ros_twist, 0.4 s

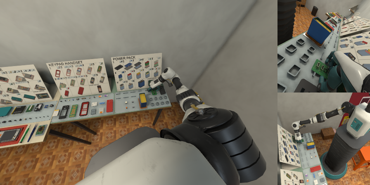R 433 -401 806, -3 1 -100, 31 95 0, 30, tips 16 16 107, 16 78 107, 6 44 74, -10 40 66, -21 39 59. Base. Head -29 54. Camera 58 -40 1507, 50 -28 -82, -48 -88 0

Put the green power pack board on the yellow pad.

twist: {linear: {x: -0.001, y: -0.001, z: 0.000}, angular: {x: 0.00, y: 0.00, z: 0.00}}
gripper: {position: 0.030}
thumb: {thumb_x: 0.000, thumb_y: 0.000, thumb_z: 0.000}
index: {index_x: 0.000, index_y: 0.000, index_z: 0.000}
middle: {middle_x: 0.000, middle_y: 0.000, middle_z: 0.000}
ring: {ring_x: 0.000, ring_y: 0.000, ring_z: 0.000}
little: {little_x: 0.000, little_y: 0.000, little_z: 0.000}
cmd_vel: {linear: {x: 0.000, y: 0.000}, angular: {z: 0.000}}
head: {pan: 0.00, tilt: 0.00}
